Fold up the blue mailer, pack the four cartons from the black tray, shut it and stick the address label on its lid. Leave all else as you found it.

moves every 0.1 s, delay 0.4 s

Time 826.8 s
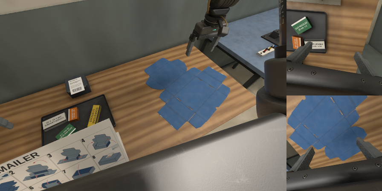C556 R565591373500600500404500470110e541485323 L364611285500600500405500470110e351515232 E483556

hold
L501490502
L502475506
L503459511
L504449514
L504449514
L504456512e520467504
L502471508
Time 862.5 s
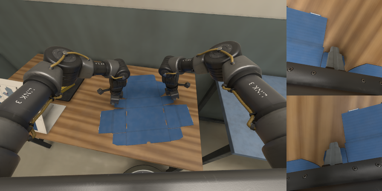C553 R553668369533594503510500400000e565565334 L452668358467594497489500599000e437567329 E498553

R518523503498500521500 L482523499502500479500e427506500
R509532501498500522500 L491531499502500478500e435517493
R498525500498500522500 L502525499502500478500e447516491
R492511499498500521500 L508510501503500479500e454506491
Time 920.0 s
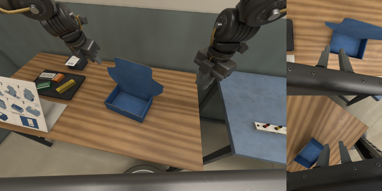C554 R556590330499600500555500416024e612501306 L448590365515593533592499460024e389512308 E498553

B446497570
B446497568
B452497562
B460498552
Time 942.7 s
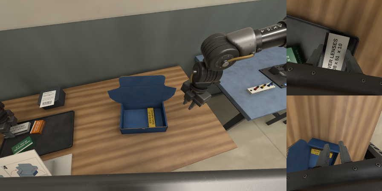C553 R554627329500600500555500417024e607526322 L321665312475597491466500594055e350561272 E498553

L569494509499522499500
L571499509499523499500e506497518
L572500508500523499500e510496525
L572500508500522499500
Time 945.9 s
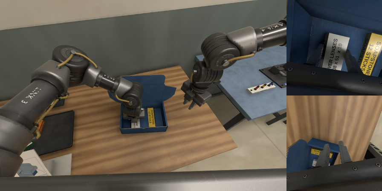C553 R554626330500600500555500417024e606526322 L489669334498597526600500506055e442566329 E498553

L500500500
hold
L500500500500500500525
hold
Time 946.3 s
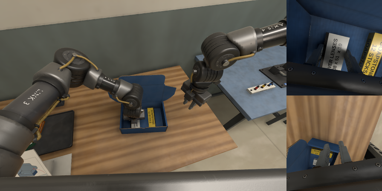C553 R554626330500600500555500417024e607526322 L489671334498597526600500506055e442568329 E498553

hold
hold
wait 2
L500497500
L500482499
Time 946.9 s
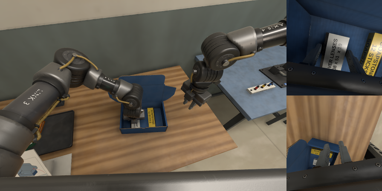C553 R554626330500600500555500417024e606526322 L489671334498597526600500506072e442568329 E498553

L500465498
L499450496500499500500
L493444494500497500500
L472458490500488500500e482464503
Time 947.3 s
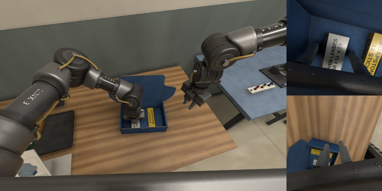C553 R554626330500600500555500417024e606526322 L489670334498597526600500506080e442568329 E498553

Re500499500 L449478486500478500500e473472500
L432494484500471500500e467480499
L427500483499468500500e459488497
L427503482499468500500e454497495
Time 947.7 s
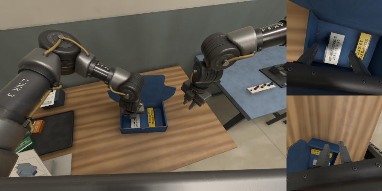C553 R554626330500600500555500417024e606526322 L487651332498597526600500509080e439555330 E498553

L427503481499468500500e449500492
L428503480499468501500
L429502481499468501500
L430503481500469500500
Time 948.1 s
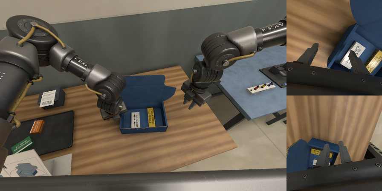C553 R554626330500600500555500417024e606525322 L462648326489597524589499545080e427546330 E498553

L430502481500469500500
L430502481500469500500
L430502481499469501500
L431503481499469501500
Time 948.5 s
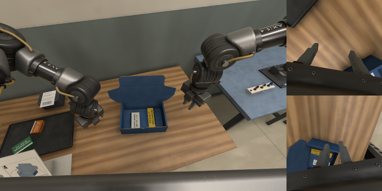C553 R554627330500600500555500417024e606526322 L434650318480597516562500579080e405547325 E498553

L431502481500469501500
L431502481500469500500
L431502480500469500500
L431502481500469500500
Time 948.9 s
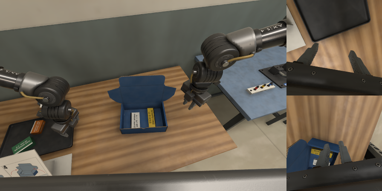C553 R554627330500600500555500417024e606526322 L406651311475597506524500597080e378547310 E498553

L432502481500470501500e467511437
L432502482500470501500
L435502482500470501500
L444501485500474500500
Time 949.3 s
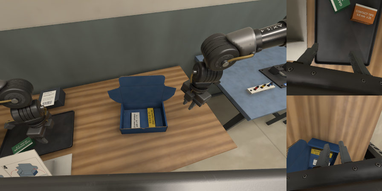C553 R554627330500600500555500417024e606526322 L379652303475597495481500598080e356547286 E498553

L458502488500481500500
L477501494500490501500
L491500498500496501500
hold
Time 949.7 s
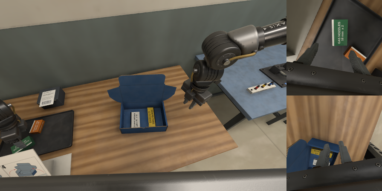C553 R554625330500600500555500417024e607525322 L353651296479597485443500582080e346550263 E498553

hold
hold
L500513500500497501500
L500526500500495501500
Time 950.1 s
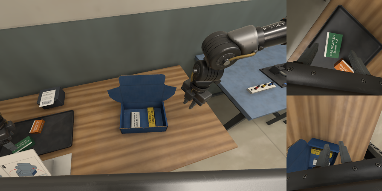C553 R554625330500600500555500417024e607525322 L344651293482597483433501574080e344551257 E498553

L500533500500495501500e505515513
L500532500e504518510
L500531499e504517509
L500527500e504516508
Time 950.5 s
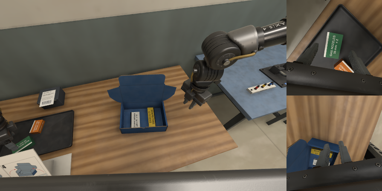C553 R554625330500600500555500417024e607525322 L344655294481597482431500572080e344551258 E498553

L500516500
hold
L500501500
hold
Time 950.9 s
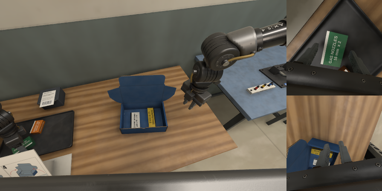C553 R554626330500600500555500417024e607525322 L344668293482596481429500570080e346558263 E498553

hold
L500499500500500500460
L500499500500500500460
L500499500500500500460
L500500500500500500460
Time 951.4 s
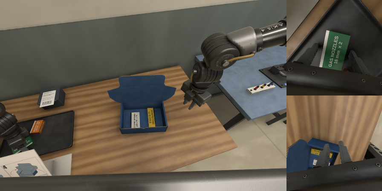C553 R554626330500600500555500417024e606526322 L344671293482597482429500570080e346561264 E498553

L500500500500500500490
L500500500500500500490
L501491500500500500490
L501474500
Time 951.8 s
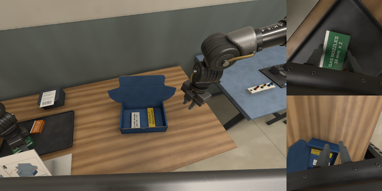C553 R554626330500600500555500417024e606526322 L344671293482597482429500570052e347561264 E498553

L504457501500501500500
L509445501500504500500
L525450505499511500500
L545467511499520500500
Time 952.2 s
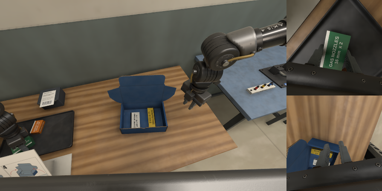C553 R554626330500600500555500417024e607525322 L344669293482597482429500570051e346561264 E498553

L561485517499528500500e510491537
L568496519499531500500e517490552
L569498519499532500500e525489562
L570499518499532500500e533492566
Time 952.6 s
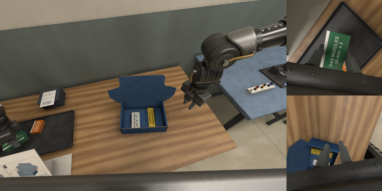C553 R554626330500600500555500417024e606526323 L350650295480597484436499577051e344555258 E498553

Re500499500 L570499518500532500500e542490569
L571500518500532499500e550494569
L569499518499532499500e556496564
L571499519499532499500e565492561
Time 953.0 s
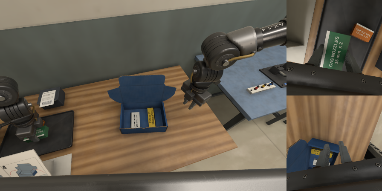C553 R554626329500600500555500417024e606525322 L376648302474596493473500596051e350551275 E498553

L571499519500532500500e571494556
L570499518500532500500e571498546
L571499518500532499500e573494538
L570500518500532499500e572491530
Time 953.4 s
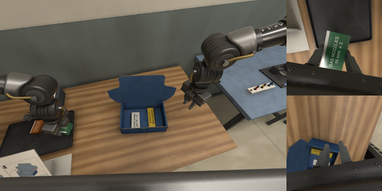C553 R554626330500600500555500417024e606525322 L404648310474596504517500599051e369548302 E498553

L570499519500532500500e569493523
L571500518500532500500e562500516
L572499518500532499500e556503511
L572499518500532499500e551503507
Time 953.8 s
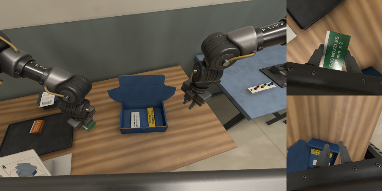C553 R554626330500600500555500417024e606525322 L431648317478596515557500582051e397546322 E498553

L572499517500532499500e548503504
L571499517500532499500e545501501
L561508516500528499500e534510500
Re500500500 L542524513500519499500e521529500
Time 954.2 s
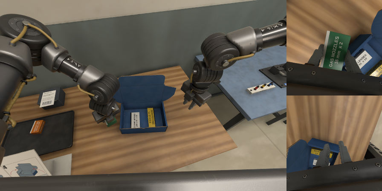C553 R554627330500600500555500417024e606526322 L460648324486597522587501550051e422546329 E498553

L522538508500510499500
L506541505501504499500
L499535503
L497525501
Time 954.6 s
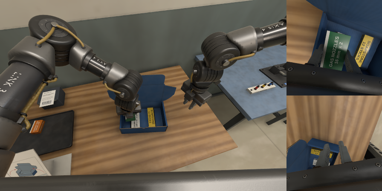C553 R554626330500600500555500417024e606525322 L485649331496597525599501512051e440546330 E498553

L498516500
L499509500
L499505500
L499503500
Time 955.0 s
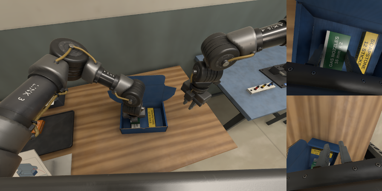C553 R554626330500600500555500417024e607525322 L490664333498597526600500506051e443561329 E498553

hold
hold
L500500500500500500500
hold
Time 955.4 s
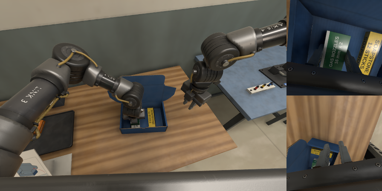C553 R554626330500600500555500417024e606525323 L489667333499597526600500506051e442564329 E498553

hold
hold
hold
hold
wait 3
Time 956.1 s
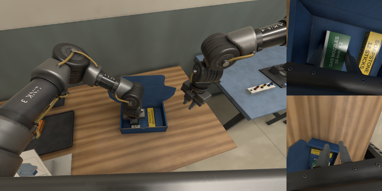C553 R554626330500600500555500417024e606525322 L489667333499597526600500506051e442564329 E498553

hold
hold
hold
L500500500500500500522
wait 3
L500498500
L500485499500500501500
L499469497
L493456496
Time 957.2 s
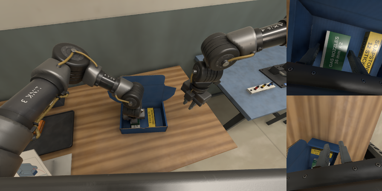C553 R554626330500600500555500417024e606525322 L489667333499597526600500506073e442564329 E498553

L482452494
L461466494499499500500
L441485494e444482498
L429500495499499500500
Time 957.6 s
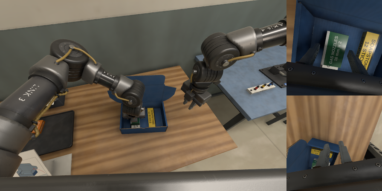C553 R554626330500600500555500417024e606525322 L489662332498596526600500506073e443560329 E498553

L426502494500499500500
L426503493
L427502493500499500500e420500473
L427502493
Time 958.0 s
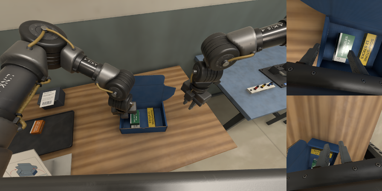C553 R554626330500600500555500417024e606525323 L475648330498597526600501506073e428549330 E498553

L428501494500499500500e416508452
L427502494e418512440
L427502494500499500500
L427502494500498500500
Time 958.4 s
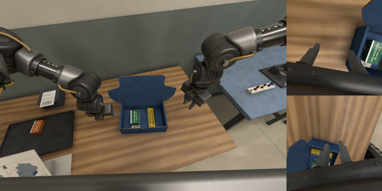C553 R554627330500600500555500417024e606525322 L447649328498597526600500507073e399549322 E498553

L428502494
L428502494
L429501495e466499435
L428502495500499500500e473501439
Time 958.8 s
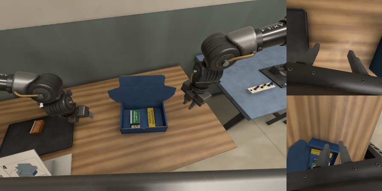C553 R554626330500600500555500417024e607525322 L418650325498597526600500509073e367551300 E498553

L428502494e481504444
L428502493500499501500
L429501494501499501500
L440501495
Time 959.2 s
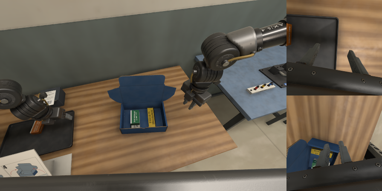C553 R554626330500600500555500417024e606525322 L390651323497597525599500510073e349552273 E498553

L453501496
L473500499
hold
hold
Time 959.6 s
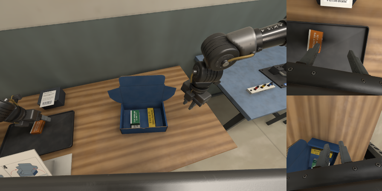C553 R554626330500600500555500417024e606526322 L362652321497597525599500511073e343554254 E498553

hold
hold
L500514498500499500500
L500527497500498500500
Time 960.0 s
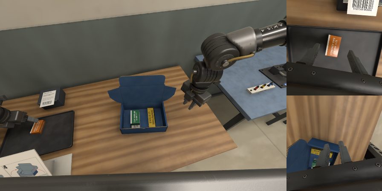C553 R554626330500600500555500417024e606526322 L349652320497597526599500512073e343554249 E498553

L500535497
L500534499500499500500
L500532499
L501528499
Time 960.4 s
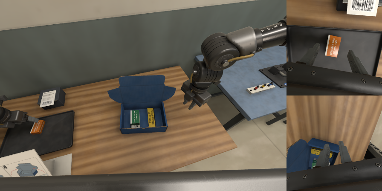C553 R554627330500600500555500417024e606526323 L349653320496597526599500512073e342554249 E498553

L500517499
L500506500
L500500500
hold
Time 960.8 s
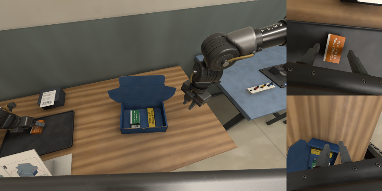C553 R554627330500600500555500417024e606525322 L349667319496597525599500514073e344558255 E498553

hold
L500500500500500500460
L500500500500500500460
L500500500500500500460
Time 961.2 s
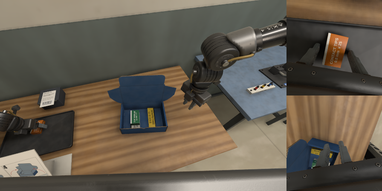C553 R554627330500600500555500417024e606525322 L349671319496597526599500514073e344560257 E498553

L501499500500500500460
L501499500500500500460
L500500500500500500460
L500500500500500500490
L500500500500500500490
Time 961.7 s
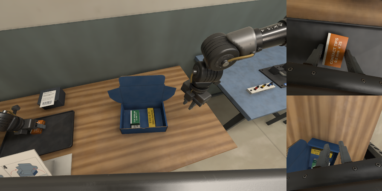C553 R554627330500600500555500417024e606526322 L349672319496597526599500514049e345560257 E498553

L500490500500500500490
L500473500
L504456501
L511444501
L527449503
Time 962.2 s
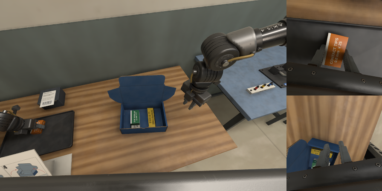C553 R554627330500600500555500417024e606525322 L349671319496597525599500514044e344560257 E498553

L547467505500501500500
L564485506
L571495506
L573498506499501499500e513500548
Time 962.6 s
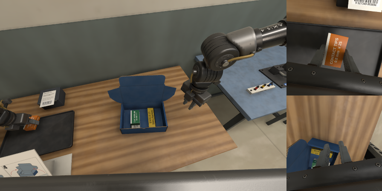C553 R554626330500600500555500417024e606526322 L352654319496596526599500514044e343555250 E498553

L573499505e519500556
L573498506500501500500e525500563
L573499505500501500500e533500568
L573499506500502500500
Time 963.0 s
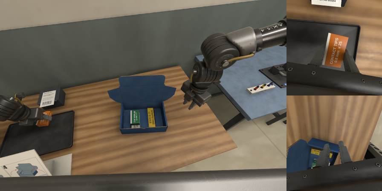C553 R554627330500600500555500417024e606525322 L376648321496597526599501513044e344554257 E498553

L572499506
L572498506
L572498505500501499500e567499563
L573498505e575495558
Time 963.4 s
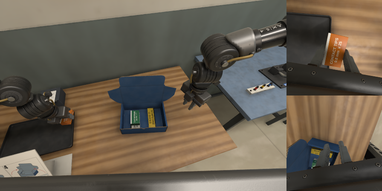C553 R554627330500600500555500417024e606526323 L404648324497597526599500511044e353555281 E498553

L571498505500501500500e582488551
L572498505e585488543
L572500505500501500500e585489534
L572498506e585487525
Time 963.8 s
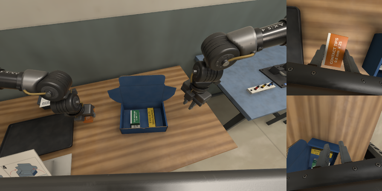C553 R554626330500600500555500417024e606525322 L433647326498597526600500510044e376554308 E498553

L572498506500501500500e580492516
L572498505500501500500e574498508
L572498505500502499500e569501503
L572498506
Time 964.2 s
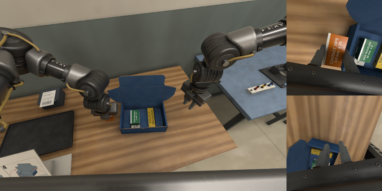C553 R554626330500600500555500417024e606525322 L461647329498597526600500509044e408551326 E498553

L572498506
L563506505501501500500
L548520505
L530532505
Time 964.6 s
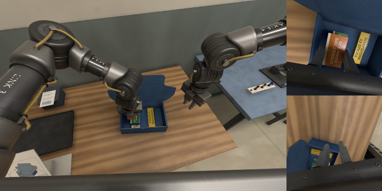C553 R554626330500600500555500417024e606525322 L489647331498597525600500507044e438549330 E498553

L512537505
L501534504
L497526502
L498515500
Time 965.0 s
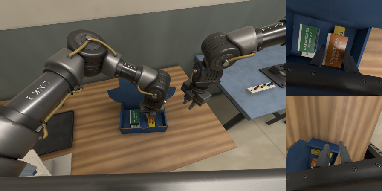C553 R554626330500600500555500417024e606525322 L512652333498597526600501506044e460553327 E498553

L499508499
L499504500
L499502500
hold
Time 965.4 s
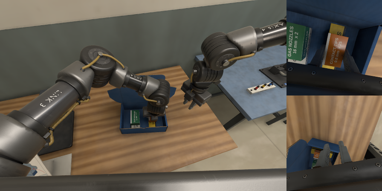C553 R554626330500600500555500417024e606525322 L514664334498597526600500506044e465564325 E498553

hold
hold
hold
L499500500
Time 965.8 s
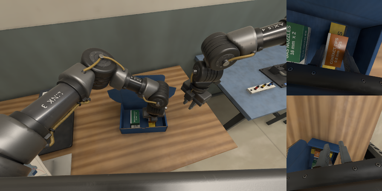C553 R554626330500600500555500417024e606525322 L514666334498597526600500506044e464566325 E498553

hold
L499500499
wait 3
R497486507500491500512 L499501500500500500512
R494471514500481500500 L499498500
R491459521500473500500 L499483499
R489456522500470499500 L499466497
R487454524500469499500e484467493 L492454495500501499500
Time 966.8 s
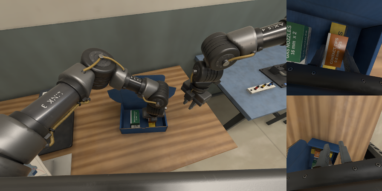C553 R554626330500600500555500417024e606525322 L514666334498597526600500506044e464566325 E498553

R484455523500469500500e480468494 L481453494499501499500
R475461523500470500500e471472498 L463465494498502497500
R464468523500471500500 L448481493497503496500e441480511
R451479522500475500500e473489503 L438491493496503496500e428487508
